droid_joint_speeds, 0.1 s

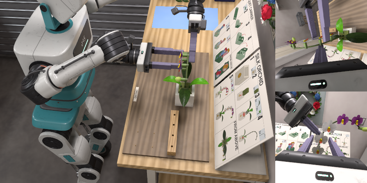R joints 120 -13 -126 115 32 -103 -39, 521 40 270, 100 0 0, 0 -100 -2, 67. L joints 97 34 -85 70 133 -70 32, 567 42 272, 0 -77 -64, 0 64 -77, 0. Torso joints 380. Base. Camera 549 -896 1149, -15 64 -75, 99 16 -6

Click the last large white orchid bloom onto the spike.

[0.00, -0.07, 0.11, 0.16, 0.10, -0.23, 0.04, 0.48, -0.02, -0.29, 0.08, -0.73, 0.02, -0.33, -0.31, 0.69, 0.000, 0.000, 0.000, 0.00]
